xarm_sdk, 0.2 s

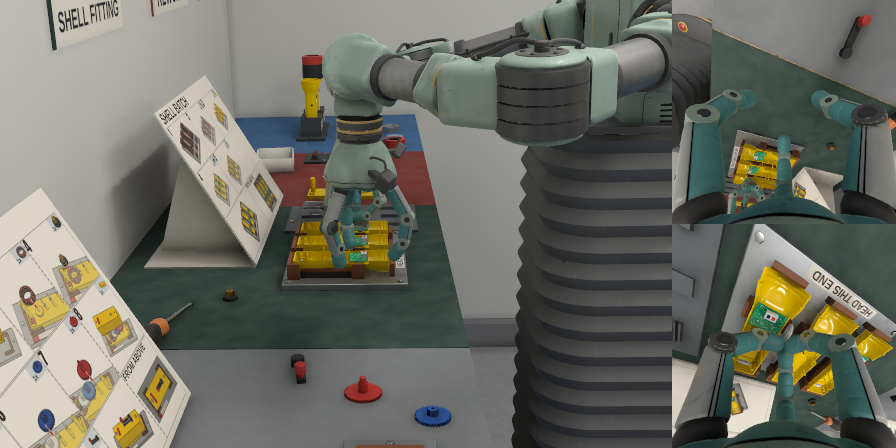R 497 -55 57, 0 6 -100, 0 100 6, 0, tips 0 -9 132, 5 5 132, -5 5 132. L 480 287 127, 0 0 -100, 62 78 0, 70, tips 0 44 147, 38 -21 147, -37 -21 147. Base. Camera 457 1388 519, 5 -95 -31, -100 -4 -3
right.set_servo_cartesian([496.6, -54.8, 56.8, 176.8, 0.1, 180.0])
right.set_gripper_position(0)
right.move_thumb(0.0, -8.8, 132.4)
right.move_index(5.4, 5.2, 131.7)
right.move_middle(-5.1, 5.2, 132.0)
left.set_servo_cartesian([480.4, 287.0, 127.1, 179.8, 0.1, 141.4])
left.set_gripper_position(422)
left.move_thumb(0.0, 43.5, 147.0)
left.move_index(37.7, -21.4, 146.9)
left.move_middle(-37.1, -21.2, 146.7)
base.move(0.0, 0.0, 0.0)

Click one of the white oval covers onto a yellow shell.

right.set_servo_cartesian([497.1, -55.0, 54.7, 176.7, 0.1, 180.0])
right.set_gripper_position(124)
right.move_thumb(0.0, 12.1, 113.4)
right.move_index(-18.2, -10.6, 102.9)
right.move_middle(19.2, -10.7, 102.4)
left.set_servo_cartesian([480.3, 287.2, 127.2, 179.7, 0.1, 141.4])
left.set_gripper_position(421)
left.move_thumb(0.0, 44.0, 147.0)
left.move_index(37.4, -21.4, 146.9)
left.move_middle(-38.0, -21.1, 147.3)
